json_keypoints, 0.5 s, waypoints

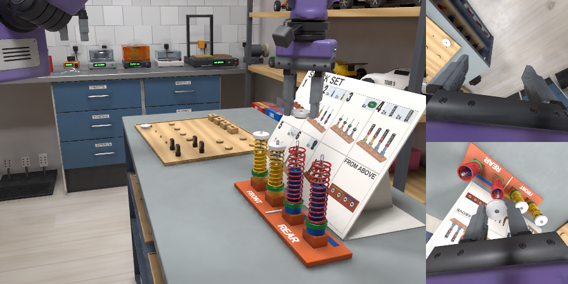R 188 -766 1061, 0 0 -100, -6 100 0, 35. L 489 165 1154, 0 0 -100, 0 100 0, 94. Base. Camera -474 -966 1220, 82 48 -31, 50 -86 0
{"right": {"points": [187.5, -766.8, 1180.8, 189.2, -794.0, 1060.7, 186.1, -738.8, 1060.9]}, "left": {"points": [489.3, 164.8, 1273.5, 489.4, 221.8, 1153.5, 489.3, 107.8, 1153.5]}, "base": [0.0, 0.0, 0.000]}

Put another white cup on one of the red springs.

{"right": {"points": [187.4, -765.7, 1172.8, 188.0, -776.4, 1052.8, 186.9, -756.0, 1052.7]}, "left": {"points": [489.9, 165.5, 1273.2, 489.9, 222.5, 1153.2, 489.9, 108.5, 1153.2]}, "base": [-0.2, 0.0, 0.000]}
